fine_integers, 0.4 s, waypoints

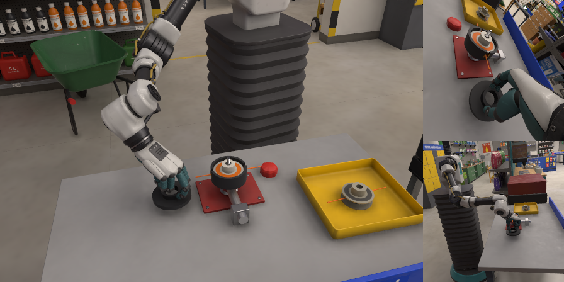R 459 -495 50, 0 0 -100, 76 65 0, 41, tips 15 18 124, 23 74 125, 6 74 125, -10 40 61, -21 39 54. Base. Camera 1110 -629 638, -77 29 -56, 38 93 -3
45872,-49468,5018,13177,28490,-42,4113,1512,1803,12443,2336,7383,12520,629,7449,12522,-961,4029,6050,-2100,3921,5446,0,0,0

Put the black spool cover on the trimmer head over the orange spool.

46322,-45477,13103,13183,28490,-15,2616,1846,5396,11328,2133,5565,12033,590,5609,11931,-956,4130,5687,-2114,4051,5116,-1,-5,0
